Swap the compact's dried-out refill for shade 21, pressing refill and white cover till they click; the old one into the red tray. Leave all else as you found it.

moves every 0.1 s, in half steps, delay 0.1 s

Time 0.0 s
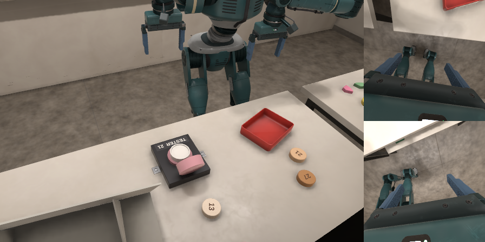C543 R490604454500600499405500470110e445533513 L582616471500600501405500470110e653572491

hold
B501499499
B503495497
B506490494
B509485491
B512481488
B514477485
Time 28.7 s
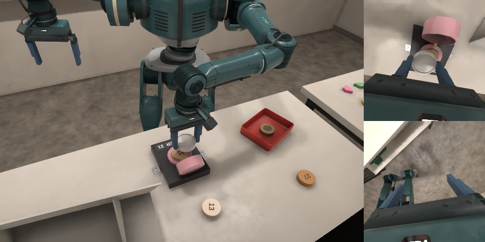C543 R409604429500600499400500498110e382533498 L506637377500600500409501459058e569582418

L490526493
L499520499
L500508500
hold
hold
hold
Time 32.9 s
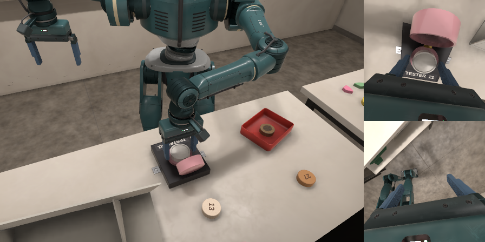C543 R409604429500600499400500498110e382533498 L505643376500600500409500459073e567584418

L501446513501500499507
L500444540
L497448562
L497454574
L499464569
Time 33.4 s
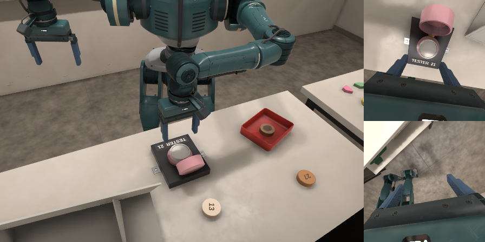C543 R409604429500600499400500498110e382533498 L505630383500600500409500460080e571579418

L499474552
L499486533
hold
L499498504
L500500500
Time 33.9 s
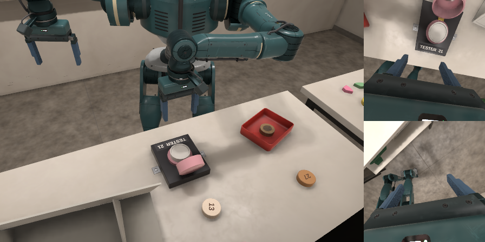C543 R409604429500600499400500498110e382533498 L504624395501600500409500460080e575576419

hold
hold
hold
hold
hold
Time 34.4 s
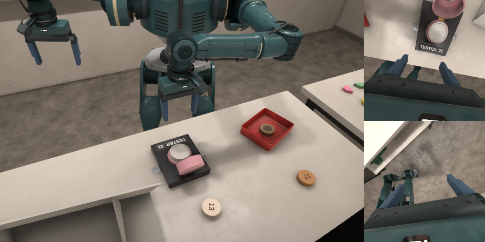C543 R409604429500600499400500498110e382533498 L504624395501600500409501460080e575576419

hold
hold
hold
hold
hold
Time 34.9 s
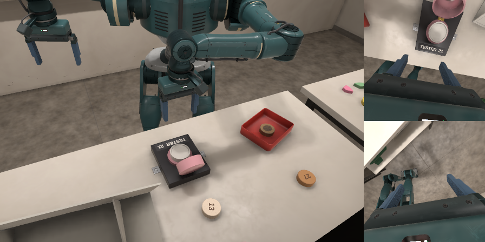C543 R409604429500600499400500498110e382533498 L504624395501600500409501460080e575576419

done
